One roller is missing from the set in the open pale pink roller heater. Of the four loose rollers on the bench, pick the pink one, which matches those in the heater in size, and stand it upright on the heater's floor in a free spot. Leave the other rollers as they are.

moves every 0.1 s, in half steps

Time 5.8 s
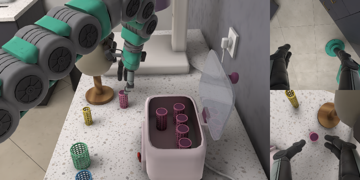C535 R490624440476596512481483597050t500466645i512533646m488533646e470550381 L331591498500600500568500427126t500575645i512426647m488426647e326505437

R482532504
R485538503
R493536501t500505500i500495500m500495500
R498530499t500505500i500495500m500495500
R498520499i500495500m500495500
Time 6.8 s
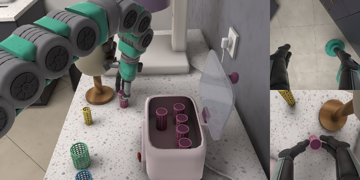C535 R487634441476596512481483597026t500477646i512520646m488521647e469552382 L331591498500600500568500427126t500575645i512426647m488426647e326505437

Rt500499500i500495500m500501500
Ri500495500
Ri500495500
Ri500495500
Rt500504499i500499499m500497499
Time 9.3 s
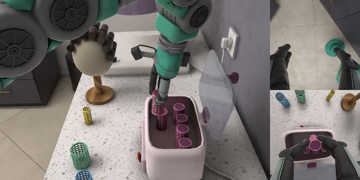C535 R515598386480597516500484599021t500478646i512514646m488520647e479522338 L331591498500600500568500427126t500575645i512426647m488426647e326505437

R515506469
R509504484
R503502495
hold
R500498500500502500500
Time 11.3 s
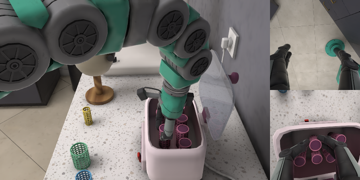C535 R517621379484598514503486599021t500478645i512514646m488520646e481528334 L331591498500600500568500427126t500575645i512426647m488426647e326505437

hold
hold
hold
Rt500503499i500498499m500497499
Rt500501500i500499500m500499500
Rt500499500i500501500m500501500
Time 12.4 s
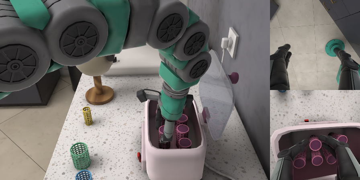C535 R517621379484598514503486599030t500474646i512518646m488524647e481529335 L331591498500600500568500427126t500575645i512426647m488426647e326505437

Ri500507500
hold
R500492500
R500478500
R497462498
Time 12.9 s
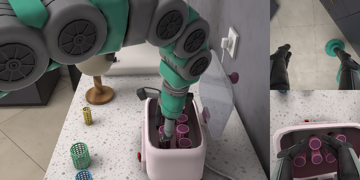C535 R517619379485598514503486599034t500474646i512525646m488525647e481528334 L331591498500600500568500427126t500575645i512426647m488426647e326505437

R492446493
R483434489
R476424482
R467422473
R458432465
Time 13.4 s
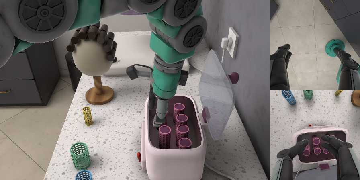C535 R512601375485598514503486599034t500474646i512525646m488525647e473517328 L331591498500600500568500427126t500575645i512426647m488426647e326505437

R454446463
R455460466
R462474470
R470478476
R479488484
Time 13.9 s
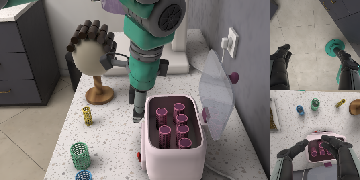C535 R501591366485598515503486599034t500474646i512525646m488525647e463507319 L331591498500600500568500427126t500575645i512426647m488426647e326505437

hold
hold
R500500500
hold
hold
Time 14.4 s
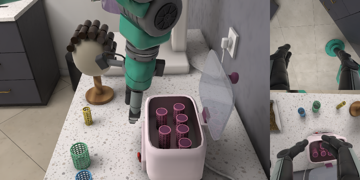C535 R500590365484598514503486599034t500474646i512525646m488525647e462507318 L331591498500600500568500427126t500575645i512426647m488426647e326505437

hold
hold
hold
hold
hold
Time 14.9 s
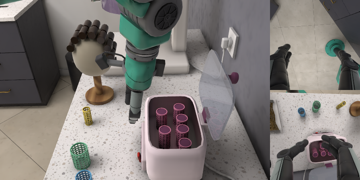C535 R500590365484598514503486599034t500474646i512525646m488525647e462507318 L331591498500600500568500427126t500575645i512426647m488426647e326505437

done
